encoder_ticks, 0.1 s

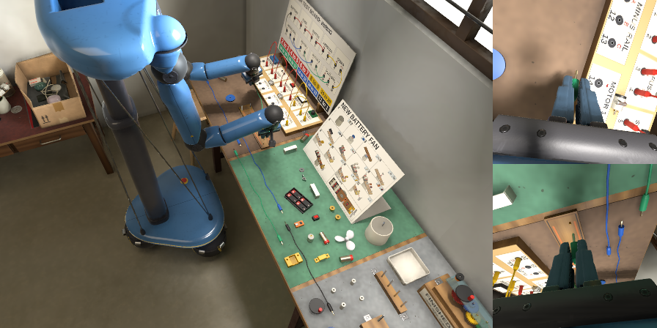R joints 11 2 110 24 -112 -88, 437 -201 103, 3 38 -92, -100 7 0, 10. L joints -17 13 89 -27 -98 -66, 534 184 73, 17 42 -89, 96 15 25, 10. Torso joints 729. Base. Camera -54 -1194 1339, 23 56 -80, 93 -37 0
2176,2066,3296,2322,773,1044,10,1856,2193,3057,1739,933,1295,10,729,0,0,2048

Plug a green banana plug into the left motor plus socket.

2189,2039,3341,2348,799,1123,0,1901,2167,3152,1844,927,1365,0,729,0,0,2048
